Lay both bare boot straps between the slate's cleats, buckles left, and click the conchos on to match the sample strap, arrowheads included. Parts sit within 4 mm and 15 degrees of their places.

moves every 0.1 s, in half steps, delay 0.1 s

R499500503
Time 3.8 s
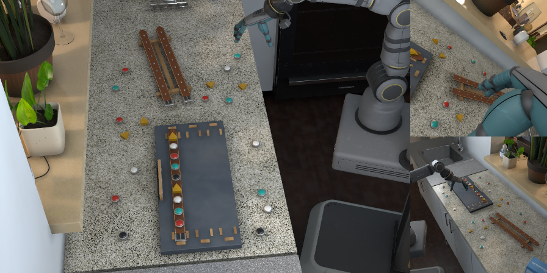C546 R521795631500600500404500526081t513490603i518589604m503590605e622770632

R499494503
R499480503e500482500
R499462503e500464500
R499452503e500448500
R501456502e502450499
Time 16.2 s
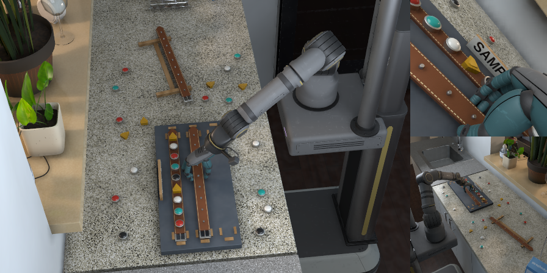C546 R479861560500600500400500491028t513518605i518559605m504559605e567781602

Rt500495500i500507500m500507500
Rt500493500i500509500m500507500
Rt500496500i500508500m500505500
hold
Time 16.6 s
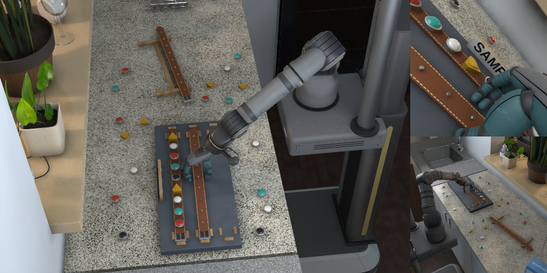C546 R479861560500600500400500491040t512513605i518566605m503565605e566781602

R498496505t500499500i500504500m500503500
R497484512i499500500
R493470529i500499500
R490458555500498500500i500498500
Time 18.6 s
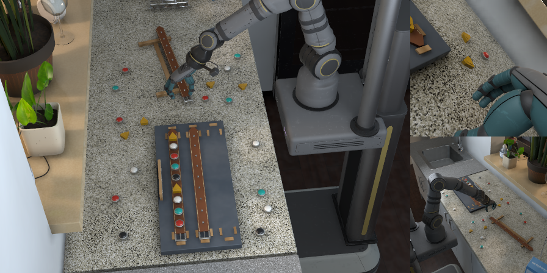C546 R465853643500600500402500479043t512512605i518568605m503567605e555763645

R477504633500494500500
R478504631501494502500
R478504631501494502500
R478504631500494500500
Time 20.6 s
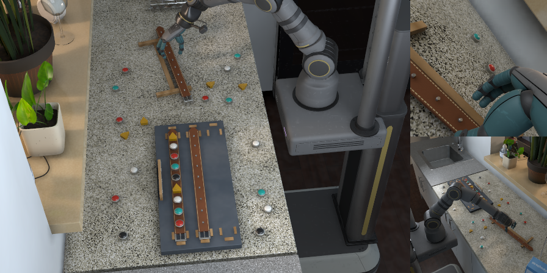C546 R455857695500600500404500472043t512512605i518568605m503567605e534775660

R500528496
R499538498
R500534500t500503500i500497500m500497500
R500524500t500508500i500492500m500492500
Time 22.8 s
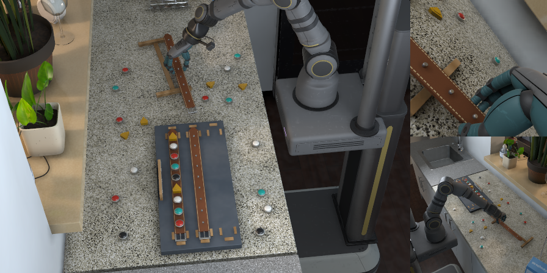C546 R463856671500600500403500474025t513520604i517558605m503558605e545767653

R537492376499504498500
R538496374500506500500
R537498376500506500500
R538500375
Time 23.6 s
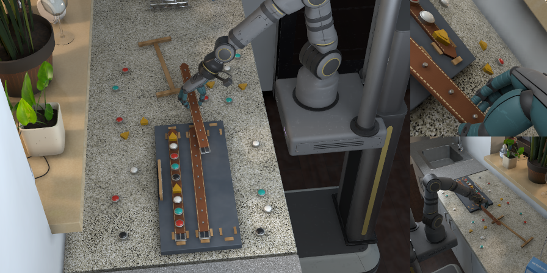C546 R476855627500600500402500480025t513520604i517558605m503558605e562761646

R536500379500506500500
R537500376500506500500
R537500376500506500500
R537502376498506501500
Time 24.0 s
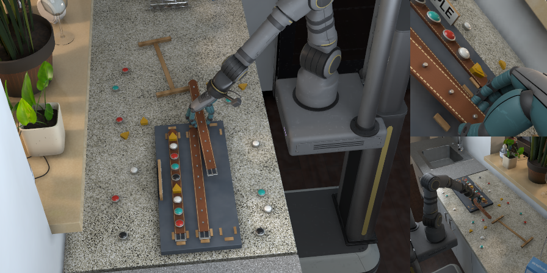C546 R482855606501600500402501482025t513520604i517558605m503558605e564762643

R537502376498506501500e497510444
R537502376498506501500
R537502376498506501500t500513497i500491498
R536502381
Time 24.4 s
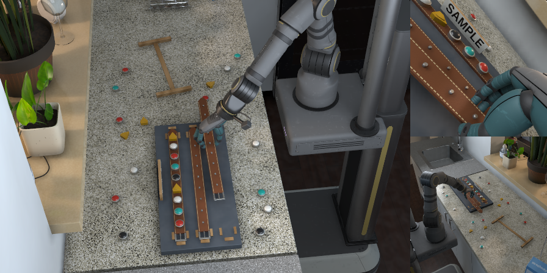C546 R488856587500600500401500485025t513520604i517558605m503558605e563763634

R534504386499504498500
R529506404499504498500
R524510426
R513512455498502501500
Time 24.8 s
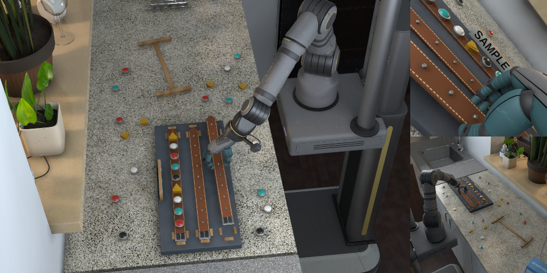C546 R495857565501600500401501489025t512520604i517558605m503558605e562767623

R506510480
R500508496
hold
hold
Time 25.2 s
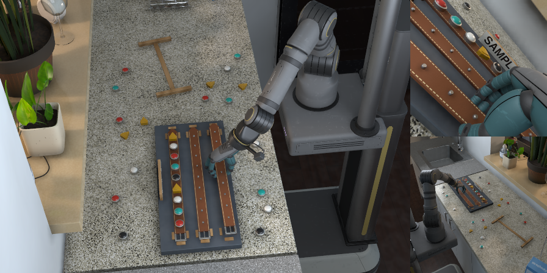C546 R496859561500600500401500489025t512520604i517558605m503558605e562769619

hold
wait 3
R498498505
hold
hold
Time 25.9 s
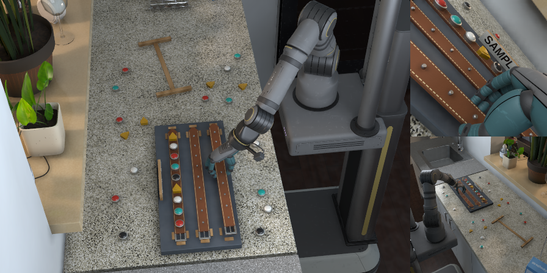C546 R496859561500600499401500489025t512520604i517558605m503558605e562769619

hold
R498502501502504499500
R496506500503504501500
R496510500503504501500
R496510502
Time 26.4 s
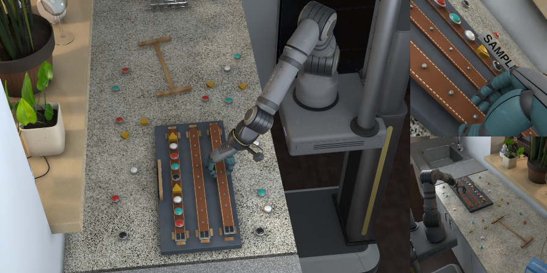C546 R496859561500600500400500491025t512520604i517558605m503558605e562769618

hold
R499502503t501510498i500494499m500496499
Rt500503500i500498500m500499500
Rt500499500i500501500m500501500
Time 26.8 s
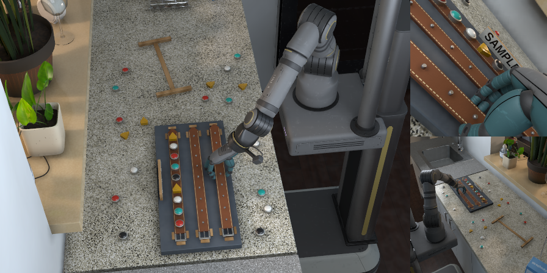C546 R495861561500600501400500491025t512520604i517558606m503558605e562770617

R498498501t500499500m500501500
Rt500499500i500502500m500502500
Rt500498500i500503500m500503500
Rt500495500i500506500m500506500
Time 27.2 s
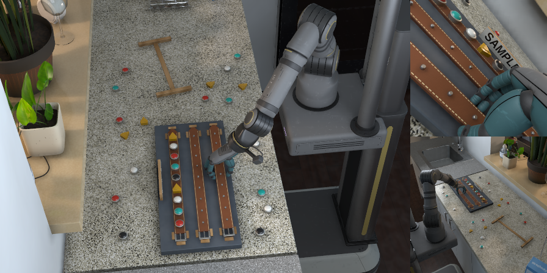C546 R495861561500600501400500491029t512518605i518559606m503560606e562770617

Rt501495500
hold
Rt501499500
hold
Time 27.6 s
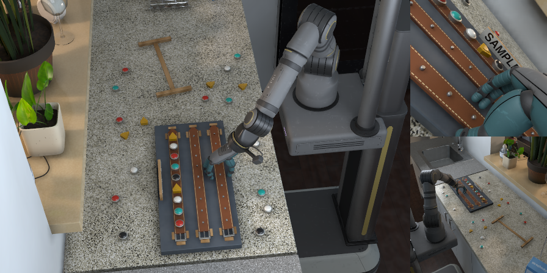C546 R495861561500600501400500491040t512513605i518565606m503566606e562770617

R495498502497498499500
R492498501
R490498502
R492498501
R492498501
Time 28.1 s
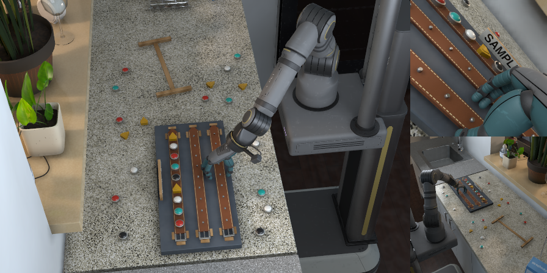C546 R494860561500600500400500491040t513513605i518565606m503566606e561770617

hold
R495500502
R499500503
R506500504
R512498503
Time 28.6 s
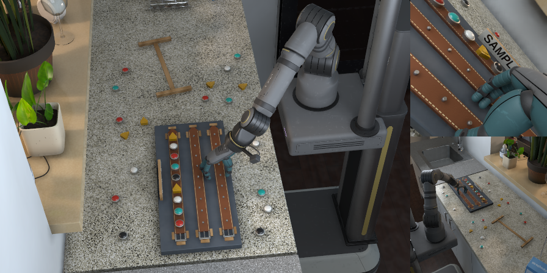C546 R494860561500600500400500491040t513513605i518565606m503566606e561770617

hold
R505498502
hold
hold
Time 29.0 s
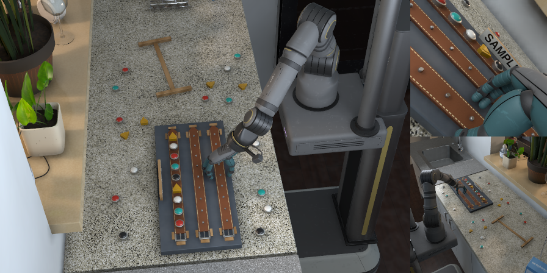C546 R495860561500600500400500491040t513513605i518565606m503566606e562770618

R499488503t500498500i500502500m500502500
R499476503
R499460503
R499456503
R499464503
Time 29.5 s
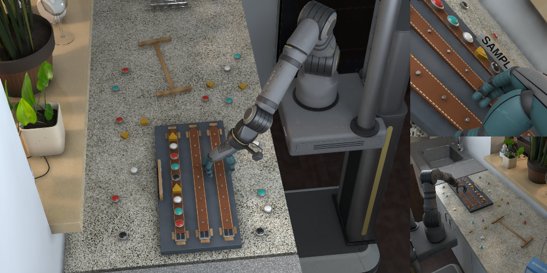C546 R495858561500600500400500491043t512512605i518567606m503567606e562769619

hold
R498494501
hold
hold
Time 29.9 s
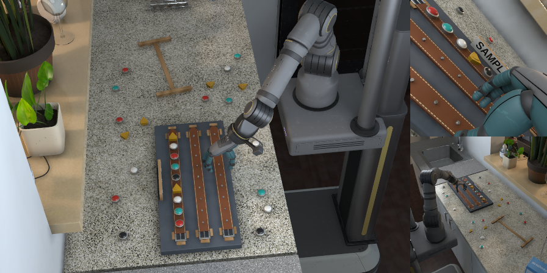C546 R495853561500600500400500491044t512511605i518567606m503568606e562767622

hold
Rt500498500i500504500m500501500
Rt500491501i501511501m501507501
Rt500484500i502514500m502514500
Rt500482498i502517498m502518499
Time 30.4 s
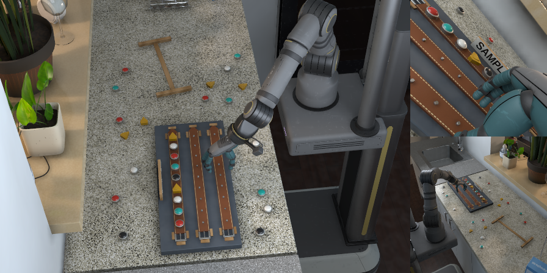C546 R495853561500600500400500491046t512510605i518570606m503568606e562768621

Rt500487498m501515499
Rm501509499
hold
hold
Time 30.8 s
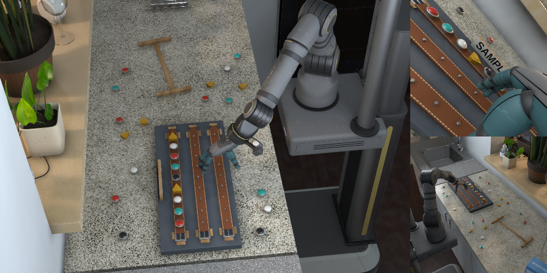C546 R495853561500600500400500491081t512490603i520588604m505589605e562768621

hold
R494492511t500507501i500494501m500497500
R486486524500502500500t500512501i500489501m500491500
R466488552500506500500t500515501i500486501m500488500
R448496580500510500500t500512500i500488500m500488500
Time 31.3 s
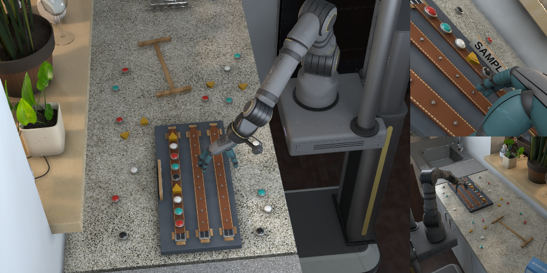C546 R495852562500600500400500491075t512496604i520582605m505586605e562767622

R434502602500512500500t500511500i500489500m500488500
R426504614500514500500t500506500i500496500m500489500
R423504618500514500500t500504500i500496500m500495500
R422506620500514500500i500499500m500501500
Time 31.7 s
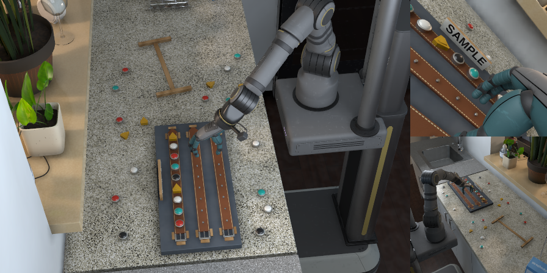C546 R485852577500600500400500497047t512510605i520569606m505570605e561765627

R424506619500514500500t501506500i500497500m500499500
R424506619500514500500t500501500i500499500
R424506619500514500500t500506499i500496499m500495499
R423506618500514500500t500498500i501500500m500499500
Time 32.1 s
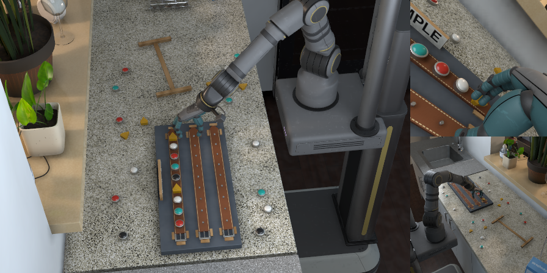C546 R471853598500600500400500506041t513514605i520567606m505569605e557765631

R424508619500514500500i500501500
R423508618501514502500
R424508619501514502500i500501500
R423508618501514502500
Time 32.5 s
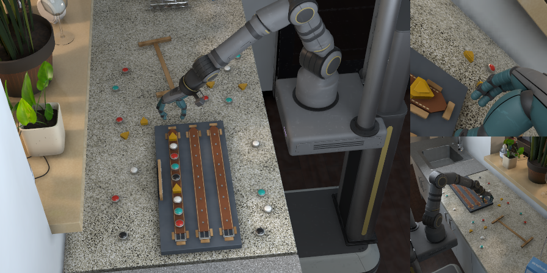C546 R458854618501600500401501514042t513512605i520567605m505567605e550767634

R424508619500514500500
R423510618500514500500
R424510619500514500500
R423510618501514502500
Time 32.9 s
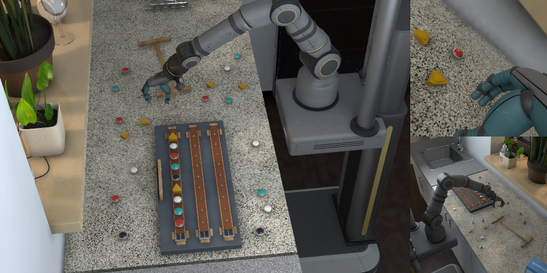C546 R445856639501600500403501522043t513512605i520567605m505567605e540771639

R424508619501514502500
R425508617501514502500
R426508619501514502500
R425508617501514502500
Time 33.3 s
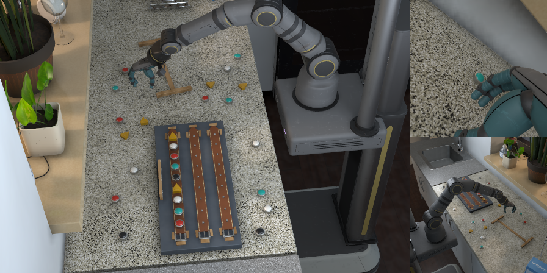C546 R432857659501600500405501530043t513512605i520567605m505567605e529778646

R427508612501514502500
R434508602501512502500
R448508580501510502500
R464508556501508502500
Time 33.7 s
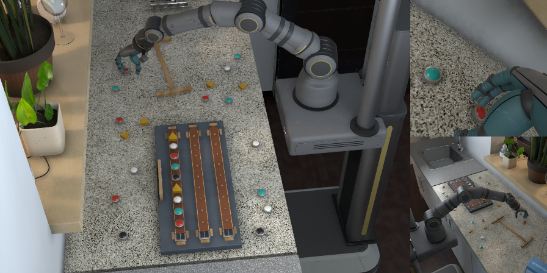C546 R419859679501600500408501538043t513512605i520567605m505567605e518791656

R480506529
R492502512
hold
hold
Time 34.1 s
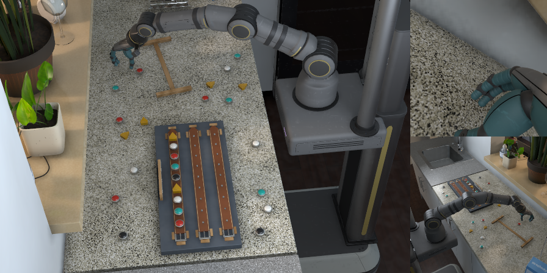C546 R415860686500600500409500541043t513512605i520567605m505567605e515799659

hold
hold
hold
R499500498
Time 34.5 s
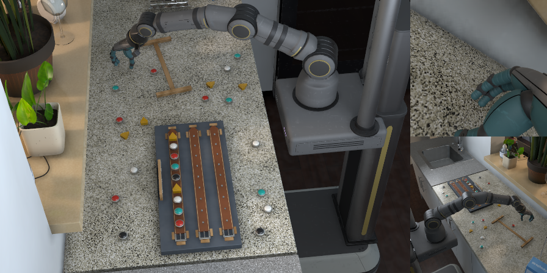C546 R415860686500600500409500541043t513512605i520567605m505567605e515799659

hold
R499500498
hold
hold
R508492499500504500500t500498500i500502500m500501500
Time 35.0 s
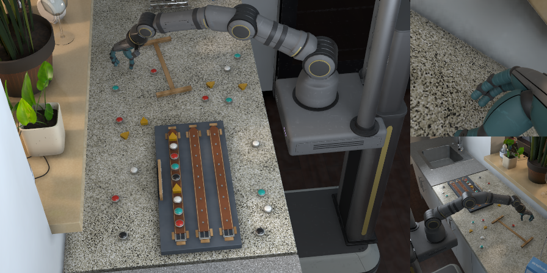C546 R414860686500600500409500541043t513512605i520567605m505567605e515799659

R519486498500510500500
R540486497500524500500
R559494495499534498500
R573500496499542498500
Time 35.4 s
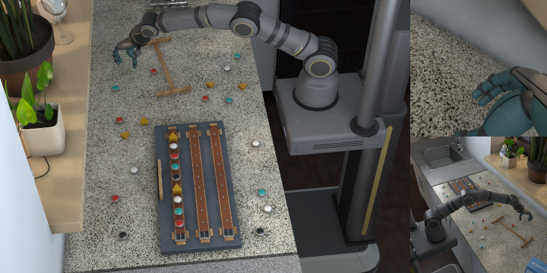C546 R419859685500600500413500549045t513510605i520569605m506568605e516795657

R575502497500546500500t500501500
R575504497500546500500t500505500i500498500m500498500
R573504496500546500500t500501500m500499500
R564504496499538498500
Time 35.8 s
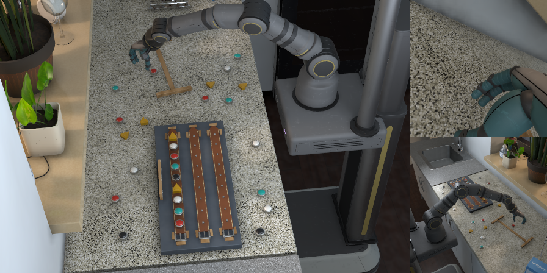C546 R431859684499600500428500570042t513513605i520568605m505567605e522786647

R549506498499530498500
R530504499501518497500
hold
hold
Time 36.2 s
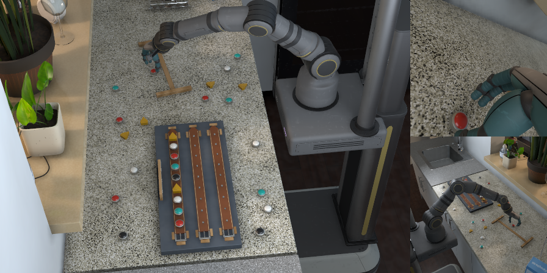C546 R439860684500600500441500581043t513512605i520567605m505567605e525782641

hold
hold
R500512500
R500522500t500502500i500498500m500497500
R499530498t500504500m500498500
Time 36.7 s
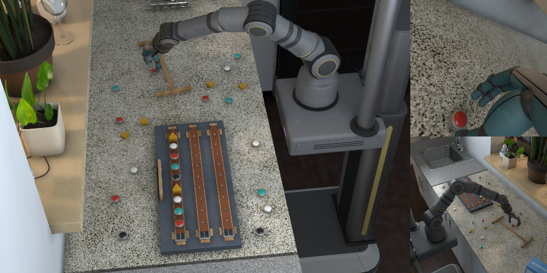C546 R440860684500600500442500581043t513512605i520567605m505567605e525782640

R500528500t500502500i500498500
R500522500t500506500i500493500m500494500
R501514502t500511500i500488500m500488500
R500508500t500511500i500488500m500488500
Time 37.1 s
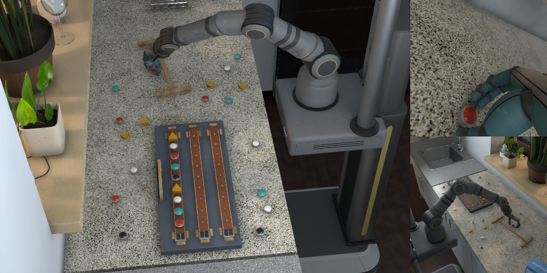C546 R440865684500600500442500581036t513515605i520563605m505564605e524784640

Rt500504500i500499500m500497500
Rt500507498i499497499m500498499
Rt501511497i499495498m500496498
Rt501514496i499493498m500494497
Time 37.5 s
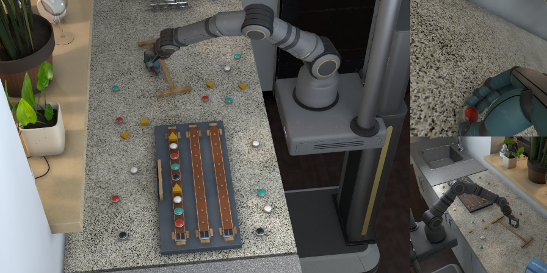C546 R440866683500600500442500581021t512522605i520556605m506556605e523785640

R500502500
R504492494501498502500i499493499m499494498
R507480481501494502500
R517468451500488500500i499493498
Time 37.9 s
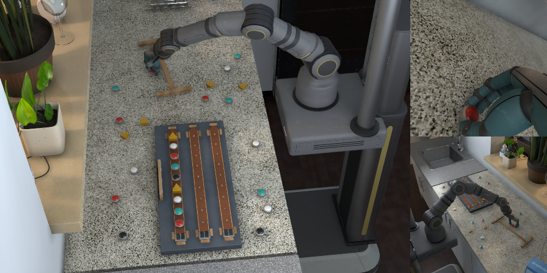C546 R440866683500600500441500581018t513524604i520554605m505555604e524784640

R529462419500480500500
R539468392500474500500
R546476378500470500500
R546484374499470498500
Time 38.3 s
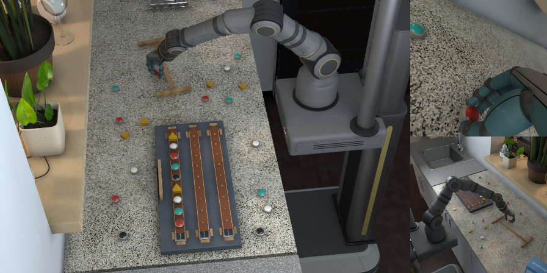C546 R444860671499600500433499575018t513523604i520554605m505554605e531778635

R547486371499470498500
R547488371499470498500
R548488373499468498500
R548488373499468498500
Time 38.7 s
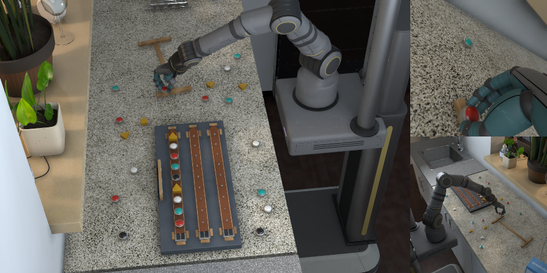C546 R452858649499600500421499561018t513523604i520554605m505554605e543771630

R548486373500468500500
R547486371500468500500
R547486371500468500500
R546488372499468498500
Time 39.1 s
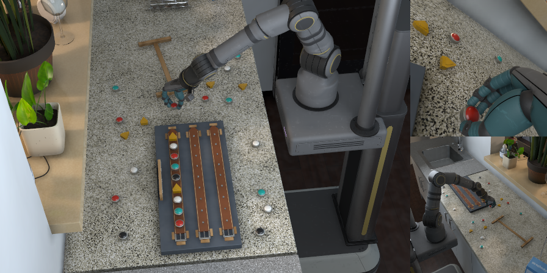C546 R461855627499600500411499545018t513523604i520554605m505554605e552768628

R546490374499470498500
R546494374499470498500
R548500373500468500500
R546508378500470500500
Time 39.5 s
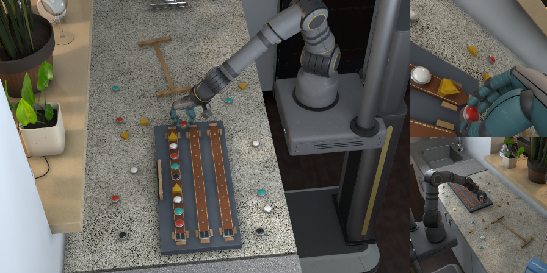C546 R469854605500600500404500528018t513523604i520554605m505554605e557767626

R542514389500472500500
R530518416499478498500
R520518443497486499500
R510512474497492499500
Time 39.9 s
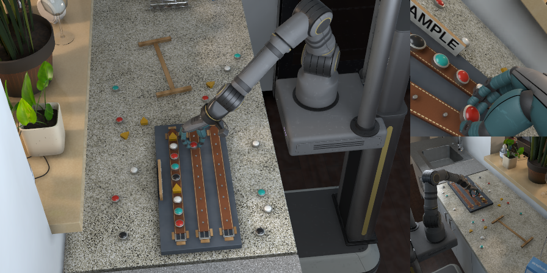C546 R477855585500600501401499511018t513523604i520554605m505554605e559768622

hold
R500500500
hold
hold
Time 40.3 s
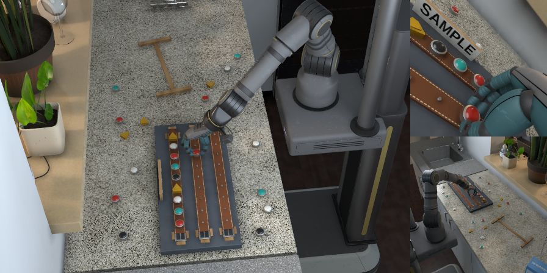C546 R478857581500600500400500507018t513523604i520554605m505554605e559769620

hold
hold
R498500505
hold
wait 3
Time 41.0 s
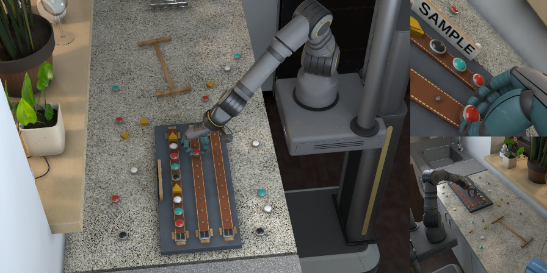C546 R478857581500600500400500507018t513523604i520554605m505554605e559769620

R498502501
R497504499
R497506499
R497508499
R498508501
